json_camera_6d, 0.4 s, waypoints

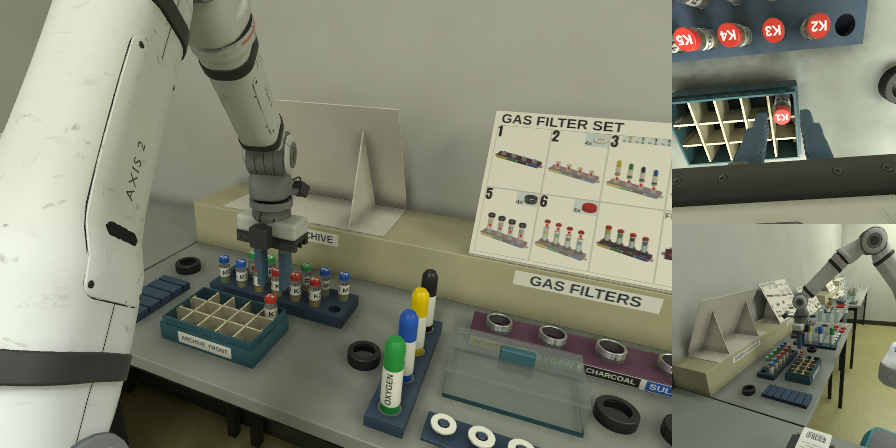R -109 97 766, -3 93 38, 91 18 -37, 32. Camera 486, 3 -93 -37
{"arm": {"position": [-0.109, 0.097, 0.766], "rotation": [0.407, -0.331, 0.851, 0.913, 0.178, -0.367], "gripper": 0.032}}

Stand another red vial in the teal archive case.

{"arm": {"position": [-0.050, 0.069, 0.809], "rotation": [0.407, -0.331, 0.851, 0.913, 0.178, -0.367], "gripper": 0.032}}
